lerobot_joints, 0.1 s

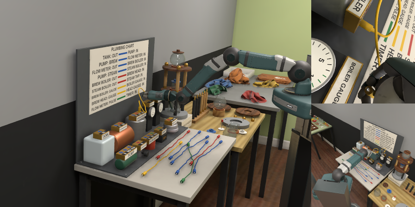R joints 33 77 65 -51 -74, 736 -465 216, 36 -92 -18, 92 32 20, 0, tips 12 44 105, 20 46 107, 7 46 62. Torso joints 779. Base. Camera 1185 1619 777, -23 -93 -27, -97 22 6
{"j1.pos": 32.5, "j2.pos": 76.9, "j3.pos": 65.1, "j4.pos": -50.8, "j5.pos": -74.3, "grip.pos": 0, "thumb_x.pos": 11.8, "thumb_y.pos": 44.4, "thumb_z.pos": 105.3, "index_x.pos": 20.1, "index_y.pos": 46.2, "index_z.pos": 106.7, "middle_x.pos": 6.5, "middle_y.pos": 46.2, "middle_z.pos": 62.0, "t1.pos": 778.8, "forward.pos": 0.0, "left.pos": 0.0, "turn_left.pos": 0.0}

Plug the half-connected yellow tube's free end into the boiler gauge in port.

{"j1.pos": 32.4, "j2.pos": 75.7, "j3.pos": 66.3, "j4.pos": -50.8, "j5.pos": -74.3, "grip.pos": 0, "thumb_x.pos": 21.4, "thumb_y.pos": 64.7, "thumb_z.pos": 90.7, "index_x.pos": 24.4, "index_y.pos": 30.3, "index_z.pos": 91.4, "middle_x.pos": 6.5, "middle_y.pos": 45.5, "middle_z.pos": 62.7, "t1.pos": 778.9, "forward.pos": 0.0, "left.pos": 0.0, "turn_left.pos": 0.0}
